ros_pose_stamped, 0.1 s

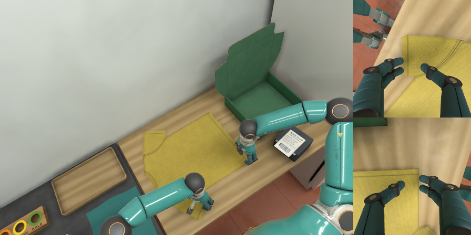R 436 -212 47, -1 1 -100, -100 2 1, 29, tips 0 -24 146, 12 23 147, -12 23 147. L 386 70 46, 0 0 -100, 88 48 0, 35, tips 0 27 145, 12 -25 146, -12 -26 146. Base. Camera 76 184 1189, 52 -19 -83, -54 -83 -15
right_pose: {position: {x: 0.4358, y: -0.2116, z: 0.0467}, orientation: {x: -0.699, y: 0.715, z: 0.007, w: 0.002}}
right_gripper: {position: 0.0295}
right_thumb: {thumb_x: 0.0000, thumb_y: -0.0240, thumb_z: 0.1456}
right_index: {index_x: 0.0115, index_y: 0.0225, index_z: 0.1465}
right_middle: {middle_x: -0.0115, middle_y: 0.0225, middle_z: 0.1465}
left_pose: {position: {x: 0.3856, y: 0.0696, z: 0.0461}, orientation: {x: 0.509, y: 0.861, z: -0.001, w: 0.001}}
left_gripper: {position: 0.0350}
left_thumb: {thumb_x: 0.0000, thumb_y: 0.0266, thumb_z: 0.1449}
left_index: {index_x: 0.0115, index_y: -0.0255, index_z: 0.1464}
left_middle: {middle_x: -0.0115, middle_y: -0.0255, middle_z: 0.1464}
base: {forward: 0.0000, left: 0.0000, turn_left: 0.000}

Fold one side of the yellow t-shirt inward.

right_pose: {position: {x: 0.4384, y: -0.2126, z: 0.0437}, orientation: {x: -0.698, y: 0.716, z: 0.007, w: 0.002}}
right_gripper: {position: 0.0297}
right_thumb: {thumb_x: 0.0000, thumb_y: -0.0243, thumb_z: 0.1457}
right_index: {index_x: 0.0115, index_y: 0.0228, index_z: 0.1471}
right_middle: {middle_x: -0.0115, middle_y: 0.0228, middle_z: 0.1471}
left_pose: {position: {x: 0.3861, y: 0.0731, z: 0.0431}, orientation: {x: 0.509, y: 0.861, z: -0.001, w: 0.001}}
left_gripper: {position: 0.0354}
left_thumb: {thumb_x: 0.0000, thumb_y: 0.0269, thumb_z: 0.1450}
left_index: {index_x: 0.0115, index_y: -0.0259, index_z: 0.1465}
left_middle: {middle_x: -0.0115, middle_y: -0.0259, middle_z: 0.1465}
base: {forward: 0.0002, left: -0.0001, turn_left: 0.000}
